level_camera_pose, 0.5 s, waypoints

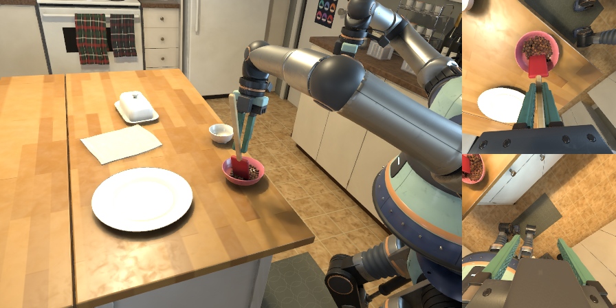R 354 345 942, 0 100 0, 37 0 93, 80. L 65 442 726, -10 97 -21, 89 -1 -46, 13. Camera 1427, 5 54 84, 100 -9 0
R589586486500600500537500593080 L516611431490597479589499454013

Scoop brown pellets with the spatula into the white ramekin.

R588586486 L520610438479589459588499453000
